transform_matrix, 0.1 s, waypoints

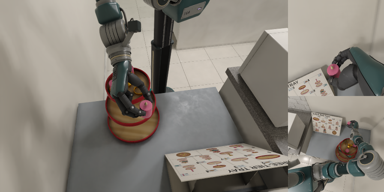R 456 -457 1207, 67 37 -64, 48 -88 0, 31, tips 15 23 124, 24 69 125, 6 69 125, -10 43 56, -22 42 51. Base. Camera 660 -562 1579, -51 27 -81, 50 87 -3
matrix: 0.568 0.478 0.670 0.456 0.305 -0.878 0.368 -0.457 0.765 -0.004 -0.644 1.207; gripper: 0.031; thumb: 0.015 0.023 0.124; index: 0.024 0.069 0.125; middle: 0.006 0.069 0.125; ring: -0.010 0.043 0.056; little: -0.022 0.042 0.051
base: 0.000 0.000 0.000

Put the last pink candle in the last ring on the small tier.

matrix: 0.568 0.478 0.670 0.456 0.307 -0.878 0.367 -0.457 0.764 -0.003 -0.645 1.207; gripper: 0.016; thumb: 0.016 0.034 0.122; index: 0.023 0.064 0.124; middle: 0.006 0.064 0.124; little: -0.021 0.042 0.051
base: -0.006 -0.063 0.000
